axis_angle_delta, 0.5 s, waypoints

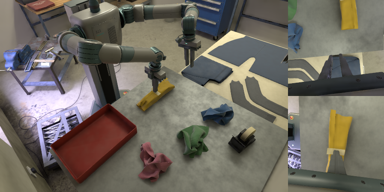R 572 -2 65, 0 0 -100, 100 -3 0, 0. L 641 242 157, 17 0 -99, -99 0 -17, 24. Base. Camera 1131 -593 887, -51 45 -73, 70 71 -5

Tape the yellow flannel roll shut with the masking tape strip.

right position: -0.3 0.0 -0.6; rotation: 0.01 0.71 0.71 0.2
left position: 0.0 0.0 0.0; rotation: -0.14 -0.98 0.17 0.1
base: 0.0 0.0 0.0
